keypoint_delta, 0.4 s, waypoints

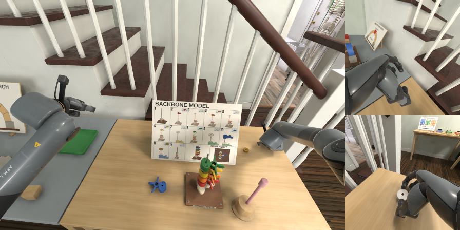R 521 657 544, -5 85 52, 100 8 -2, 16, tips 17 24 108, 26 68 109, 6 44 67, -13 41 59. L -326 339 464, 43 64 64, 88 -11 -47, 26, tips 17 -17 108, 27 -76 110, 6 -44 75, -13 -41 66. Base. Head 3 39. Camera 1423, 0 63 77, 100 0 0

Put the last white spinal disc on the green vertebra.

R493450499501500500492499502t501500499i500497499m500500501r500500501 L500500499504499499496500503t500500500i500500500m500500500r500500500 B500500500
